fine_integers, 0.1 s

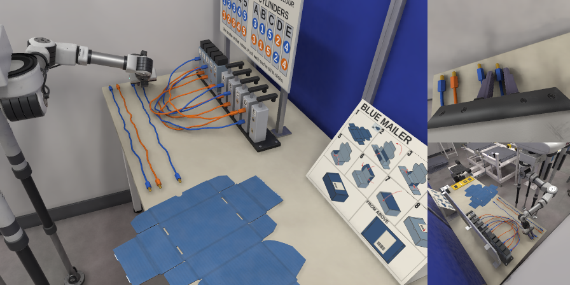R 625 501 18, 1 71 -71, 100 -2 -1, 22. Base. Camera 447 -968 847, 26 73 -63, 94 -33 0
62498,50135,1754,-17845,-17362,-7326,2241,0,0,0

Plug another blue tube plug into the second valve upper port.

62590,50192,1778,-17842,-17359,-7355,41,-5,-2,1
